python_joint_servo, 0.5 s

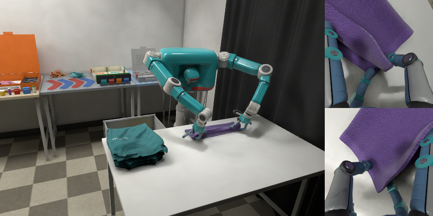R joints 73 -4 -94 30 107 -86 31, 407 -15 828, -44 -11 -89, 87 21 -45, 29, tips 0 -22 123, 89 0 115, 0 20 123, -89 0 114. L joints 61 64 -99 94 104 -65 46, 310 353 827, -44 -10 -89, -87 -20 46, 27, tips 0 21 123, 89 0 115, 0 -19 123, -95 0 110. Torso joints 537. Base. Camera 1773 -472 1615, -91 15 -39, 15 99 3
right.servo_j([1.276, -0.074, -1.648, 0.516, 1.861, -1.503, 0.544])
right.gripper.move(0.029)
right.move_thumb(0.000, -0.022, 0.123)
right.move_index(0.089, 0.000, 0.115)
right.move_middle(0.000, 0.020, 0.123)
right.move_ring(-0.089, 0.000, 0.114)
left.servo_j([1.061, 1.121, -1.730, 1.649, 1.817, -1.132, 0.808])
left.gripper.move(0.027)
left.move_thumb(0.000, 0.021, 0.123)
left.move_index(0.089, 0.000, 0.115)
left.move_middle(0.000, -0.019, 0.123)
left.move_ring(-0.095, 0.000, 0.110)
torso.move(0.537)
base.move(0.000, 0.000, 0.000)

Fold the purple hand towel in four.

right.servo_j([1.295, -0.030, -1.652, 0.606, 1.812, -1.397, 0.595])
right.gripper.move(0.033)
right.move_thumb(0.000, -0.023, 0.123)
right.move_index(0.094, 0.000, 0.110)
right.move_middle(0.000, 0.024, 0.123)
right.move_ring(-0.096, 0.000, 0.108)
left.servo_j([1.077, 1.137, -1.731, 1.679, 1.716, -1.064, 0.873])
left.gripper.move(0.032)
left.move_thumb(0.000, 0.023, 0.123)
left.move_index(0.094, 0.000, 0.110)
left.move_middle(0.000, -0.022, 0.123)
left.move_ring(-0.096, 0.000, 0.108)
